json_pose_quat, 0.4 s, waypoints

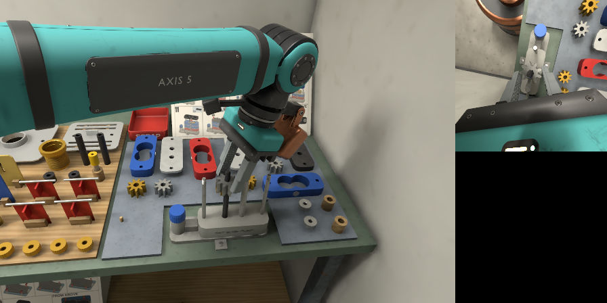R 626 -74 140, -33 8 -94, 24 97 0, 40. Camera 337 -333 512, 57 53 -63, 71 -70 5
{"arm": {"position": [0.626, -0.074, 0.140], "rotation": [0.170, -0.119, -0.978, -0.019], "gripper": 0.040}}

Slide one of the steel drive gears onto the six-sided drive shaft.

{"arm": {"position": [0.626, -0.074, 0.091], "rotation": [0.171, -0.119, -0.978, -0.020], "gripper": 0.031}}
